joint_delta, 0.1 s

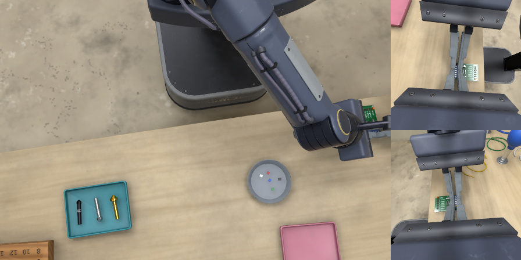R joints -31 57 -6 74 40 43 92, 523 192 31, 2 70 -71, 100 -2 0, 5. L joints 5 36 -12 82 23 68 65, 523 220 22, 0 -56 -83, -100 1 0, 7. Torso joints 421. Camera 592 -191 777, -17 3 -99, 15 99 1

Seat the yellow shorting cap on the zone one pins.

R498497499502500501502495 L500501500501500499500493
